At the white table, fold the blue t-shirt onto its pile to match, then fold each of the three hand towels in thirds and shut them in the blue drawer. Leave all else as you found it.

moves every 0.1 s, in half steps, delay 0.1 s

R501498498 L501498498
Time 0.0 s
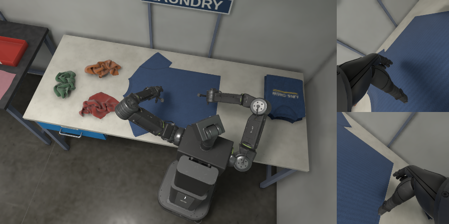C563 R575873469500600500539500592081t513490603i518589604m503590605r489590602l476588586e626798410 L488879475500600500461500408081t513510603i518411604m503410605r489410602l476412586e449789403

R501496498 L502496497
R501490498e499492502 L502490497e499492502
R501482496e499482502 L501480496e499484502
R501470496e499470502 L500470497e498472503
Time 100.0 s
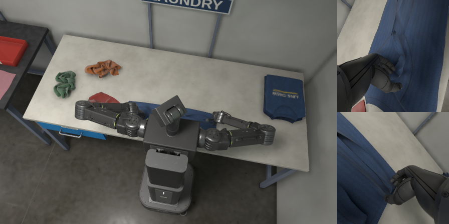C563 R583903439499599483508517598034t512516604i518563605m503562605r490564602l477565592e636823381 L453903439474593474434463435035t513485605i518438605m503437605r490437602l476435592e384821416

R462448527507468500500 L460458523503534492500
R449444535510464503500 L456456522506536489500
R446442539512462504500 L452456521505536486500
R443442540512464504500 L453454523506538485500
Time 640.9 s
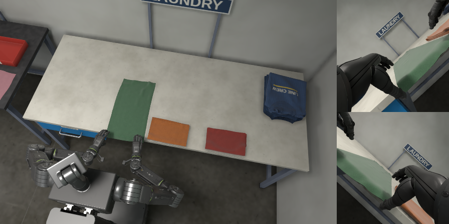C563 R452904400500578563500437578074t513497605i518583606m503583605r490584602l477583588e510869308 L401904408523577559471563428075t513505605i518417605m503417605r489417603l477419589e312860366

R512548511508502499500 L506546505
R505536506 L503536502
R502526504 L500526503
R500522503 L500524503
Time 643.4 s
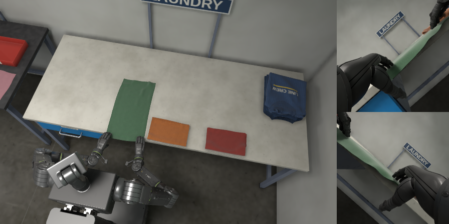C563 R454919403501574567501433574076t513495604i518584605m503584606r490584602l477583588e503874308 L402919410524574563474567431075t513505605i517417605m504417605r489417603l477418589e319867363

R500506500520500500500t500502501i500499500m500500499r500497500l500498501 L504506505520500493500t500498500i500502500r500504500l500502501
R498508499526500499500t500508501i500497500m500499500r500496500l500496502 L504506508524500491500t500492501i500505501m500503500r500507500l500504502e519522484
R498508499530500500500t500502500i500498500m500498500r500499500l500501500 L503506510527500490500t500498500i500502500m500501500r500503500l500501501e519530472
R497508498530500500500t500505501i500497501r500497500l500498501 L503506510527500490500t500501499m500501500r500498500l500498499e519532464
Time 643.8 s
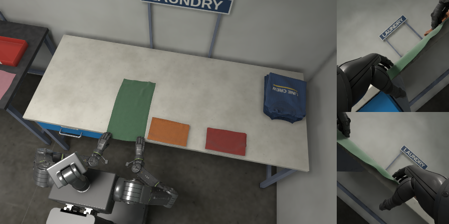C563 R454920404501568574501426568073t513498605i518583605m503584605r490581602l477581589e502875308 L403920411526567569476574437070t513501605i517419605m504418605r489420603l477420590e321868363

R498508499530500500500t500512500i500492501m500495500r500496500l500497501 L503508510528500489500t500502499m500501500r500498500e524532465
R497506500528500499500t499500500i500499500m500499500r500498500l500499501 L504508508528500489500l499498499e527532468
R497508500528500499500t500505500i500496500m500498500r500498500l500499501 L502508507528500489500i500501500m500502500e528532469
R497508500528500499500t500492499i500499500r500501500l500501499 L502508507526500489500e533530470
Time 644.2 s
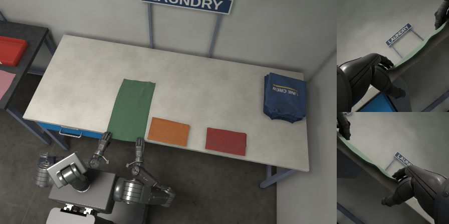C563 R454921404501555584501416555061t513507606i518581606m503581605r490579602l477579590e498877309 L403920414530554579481584449069t513501604i517420605m504419605r489420603l477420590e324874357

R498508499530500500500t500495499i500501500m500499500r500499500l500499500 L503508510526500489500t500499500i500502500r500501500l500499500e536528472
R498508499530500500500t500502499i500497500m500497500r500496500l500498501 L503508510527500490500i500501500e542528474
R497506500526500499500t500498499i500498500m500498500r500500501l500501500 L502508507523500492500e539522482
Rt500505500i500497500m500497500r500496500l500498501 L502504504515500494500m500501500e527514488
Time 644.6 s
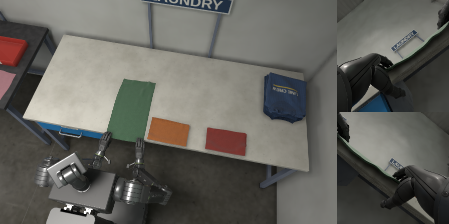C563 R454922405502540592501408540066t513502605i518581606m503580605r490579602l476579590e494880313 L404921415533540586486592462067t513500604i517421605m504420605r489420603l477421590e330878353

Rt500496500i500499500m500499500r500501500l500501499
Rm500498500 L500500500
R501500498i500499500
Li500501501m500502501
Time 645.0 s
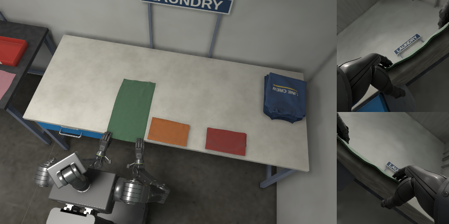C563 R453922405502534594500406534065t513502605i518579605m503580605r489579602l477577591e491881314 L404922416534534588488594468067t513500604i517421605m504420605r489420603l477421590e333880351

R500500500i500499500m500499500r500498500l500502499 Lt500499501i500503501m499503501r500501500
R500498507510500500500t500506500i500497500m500498500r500494500l500499501 L504496498510500497500t500499500e515508494
R498494516520500500500t500501500r500498500l500501500 L506494499518500493500t500497500m500503500r500501500l500502501
R498492519527500500500t500504500i500497500r500495500l500498500e454516525 L508494503524500491500t500497500i500501500m500501500r500505500l500504501e545518486
R498492519528500499500t500513500i500492501m500495500r500495500l500497500e447516521 L505494506527500490500t500488500i500505500m500503499r500506500l500504502e551518485
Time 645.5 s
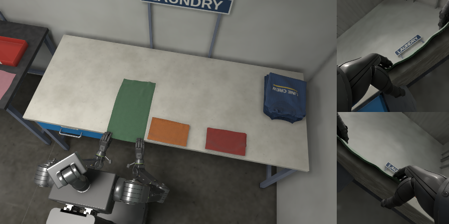C563 R453922406502530595500405530062t513503605i518578605m503578605r489577602l477576591e490881316 L405921416534530589489595472064t513499605i517423606m503422606r489421603l477421590e335881351

R500494510520500500500t500502500i500496500r500498500l500499500e458514509 L504494505520500493500t500497500i500502500m500504500r500503500e541514486
R499492504t500505500i500495500m500497500r500496500l499499499e474508501 L500492503t500497500i500502500m500505500r500504500l500503501
R500492500t500498499i500500499m500498500r500498500l499502499e489506494 L500490500i500502500m500504500e506504489
R498490499t500502500i500499500r500496500l499499499e496504489 Lt500497500m500505500r500505500l500504500e497504488
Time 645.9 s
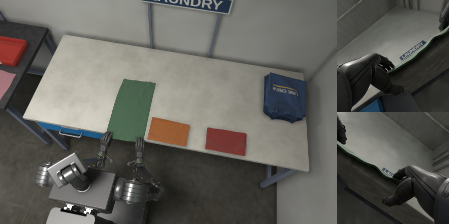C563 R453920409501518598500402518052t513509605i518572605m503574605r490573602l478571593e483883318 L405920417535518592493598484054t513493605i517426606m503427605r489427603l477425592e341883349

R501492496t500512499i500493500m500495500r500495500l499498499 L498492496i500502500
R499490492t500503500i500494500l499501499 L498490493t500496500i500503500m500505500r500504500l500503499e492504484
R500490490m500495500 L497488490t500497500l500503500e490504483
R497488488t500499500i500497500m500495500r500497500l500499499 L497488488t500496500i500505500m500505500r500505500l500505500e490504480
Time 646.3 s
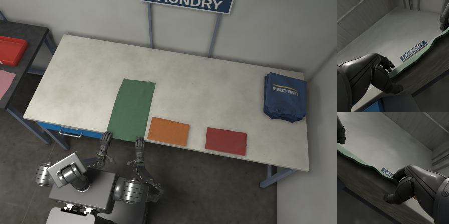C563 R453919408501518598501402518039t513516604i518566605m503570605r490567602l477568593e483884316 L405919417535517592494599484047t513490605i517428606m503432605r489432603l477430592e340884347

R497488488m500495500r500497500 L498488486t500496500i500503500e488504479
R497486488t500503500m500499500r500495500l500495500 L497486488t500496500i500504500m500505500r500505500l500504500e489504482
R498486489t501513498i500494499m500498499r500495500l500494500 L498486489t500496500i500505500l500503500
R499486492t500503500i500495500m500496500l500497500 L498486493t500496500i500506500m500505500r500504500l500504500
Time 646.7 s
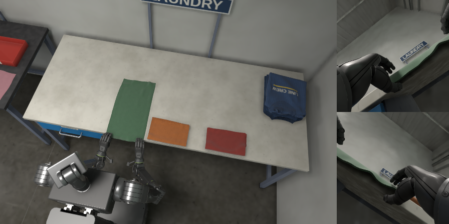C563 R453917407502518598501402518036t513515604i518563605m503565605r490563602l477566592e485883314 L405917415535517592493598484037t513485605i517433606m503437605r489437603l477435592e338884344

R498488493t499502500r500497500l500496500 L498488493t500496500i500506500m500503500
R499488494t499501501i500497501m500496501r500496500l500496500 L498488493t500495499i500504499r500506500l500506500
R499488494i500497500m500496500l500496500 L498490493t501485497i500509498m500504499r500506500l500506500
R500490493t500503500i500495500m500495500r500495500l500495500 L499490494t500496500i500506500m500505500l500503500
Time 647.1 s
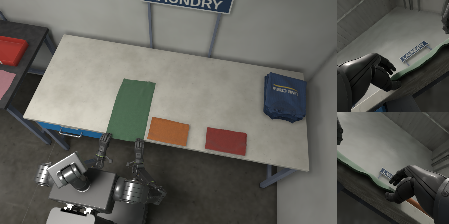C563 R453915406502518598501402518026t513521604i518558605m504561605r490558602l477561592e486883312 L405915415535517592493598484027t513480604i517440606m503442605r489442603l477440592e336884342

R499490494t500504500m500495500 L499490494t499499501l500502500
R499492494t500504500i500495500m500495500r500495500l500495500 L499490494t499501501i500503500m500504500r500503500l500504500
R499492494t500504500m500495500r500497500 L499490494m500501500r500503500
R499492494t500505498i500496499m500498499r500495500l500494500 L499492494t501493498i500505499m500502499r500506500l500506500
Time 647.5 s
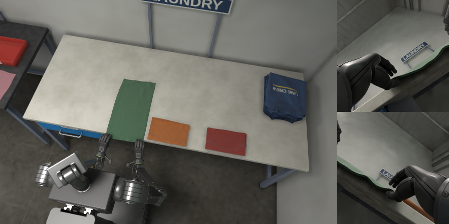C563 R453914405502518598500402518016t513525605i518553605m504555605r490553602l476555592e487883311 L405913414535517592494599484016t513475604i517446605m503447605r489447603l477445592e335884342

R499492494t501514495i500492497m500496498r500495500l500495500 L498494496t500499500i500501500m500502500r500503500l500502500
R499494494t500503500i500496500m500496500l501495500 L498494496t500497500i500503500m500504500r500506499l500505500
R500494497t500498502m500497501r500495500l501494500 Lt499499501i500503501m500504501r500506499l500505500
Rt500498502i500498501m500497501r500495500l500494500 L500496497t500497500m500505500r500506500l500505500
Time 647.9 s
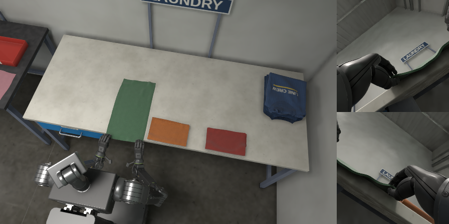C563 R453913404501518598501402518003t513533602i518547604m504550604r490547602l477549592e488883311 L404912413535517592493599484009t513472604i517450605m503450605r489452602l477450592e334884341

Rt500502501i500496500m500496500r500495500l500494500 Lt500496500i500505500m500505500r500505500l500506500
Rt500504500i500495500m500495500r500495500l500495499 Lt500496500i500506500m500506500r500505500l500506500
R500498497t500505500i500495499m500495500r500495500 Lt500496500i500506499m500505500
Rt500506500i500494499m500495500 Lt500495500i500507498m500506500
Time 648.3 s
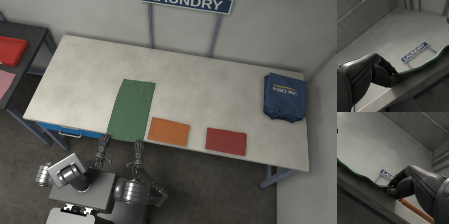C563 R453912404501518598501402518001t513532605i518545606m504545605r489541602l477542592e488882310 L404912413535517592494599484001t513469605i517454606m503456606r489459602l476458592e334884341

Rt500507499i500494498m500495500 Lt500493500i500507498m500506499
Ri499496499m500497499 Lt501490497m501504498
Rt502519493i498491497m500494497 L498498499t502477491i499512495m501508496
Rt503529487i498485494m501492495 Lt504467483i498518491m502512493
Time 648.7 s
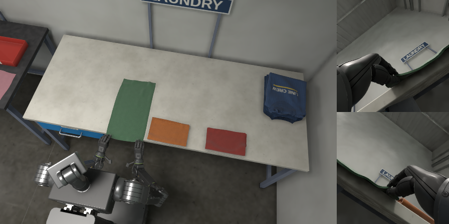C563 R453912404501518598501402518000t512532606i518543606m503543607r489538602l477540591e488882310 L404912413535517592494599484000t512469606i518457606m503458607r489461602l477460592e334884341

Rt505535482i498482491m501490494 Lt504466483i497518491
hold
Lt504468483i497518491
Rt505532483
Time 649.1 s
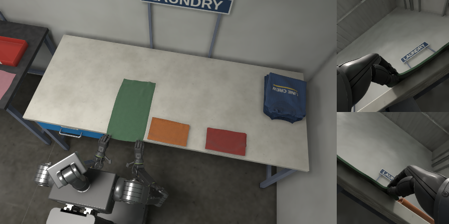C563 R453912404501518598501402518000t512535605i518543606m502542606r489538602l477540591e488882310 L404912413535517592494599484000t513466605i518458606m502459606r489461602l477460592e334883341

R500498497 L500498497
R496494485498500499500 L496494485497500500500
R493488472496500499500 L493490470494500501500
R490484460493500500500 L491484458493500502500
R487482453490500500500 L487482453492500504500
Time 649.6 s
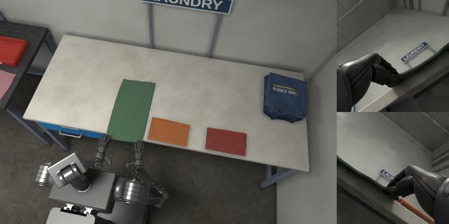C563 R452912403502519598500402519000t512535605i518543606m502542606r489538602l477540591e489882309 L404912412535519592493598483000t513466605i519458606m502459606r489461602l477460592e332883340

R489482452490500500500 L489482452492500504500
R486484452490500500500 L489482452490500503500
R486482452490500500500 L489480452490500503500
R487480450489500502500 L489480452489500504500
